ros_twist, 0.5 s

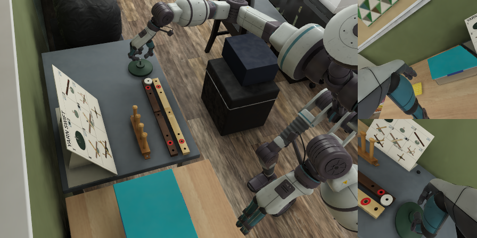R 580 -727 82, -1 0 -100, 98 -18 -1, 12, tips 24 35 134, 26 81 135, 9 54 93. L 765 235 345, 0 0 -100, -100 0 0, 119, tips 22 14 152, 30 -130 154, 6 -130 154. Base. Camera 1218 364 1210, -40 -47 -78, -82 57 8

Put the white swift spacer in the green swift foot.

right_twist: {linear: {x: 0.017, y: 0.077, z: -0.007}, angular: {x: 0.01, y: -0.01, z: 0.63}}
right_gripper: {position: 0.032}
right_thumb: {thumb_x: -0.002, thumb_y: -0.019, thumb_z: 0.003}
right_index: {index_x: -0.004, index_y: 0.019, index_z: 0.006}
right_middle: {middle_x: 0.000, middle_y: 0.000, middle_z: 0.000}
left_twist: {linear: {x: 0.000, y: 0.000, z: 0.000}, angular: {x: 0.00, y: 0.00, z: 0.00}}
left_gripper: {position: 0.119}
left_thumb: {thumb_x: 0.000, thumb_y: 0.000, thumb_z: 0.000}
left_index: {index_x: 0.000, index_y: 0.000, index_z: 0.000}
left_middle: {middle_x: 0.000, middle_y: 0.000, middle_z: 0.000}
cmd_vel: {linear: {x: 0.000, y: 0.000}, angular: {z: 0.000}}
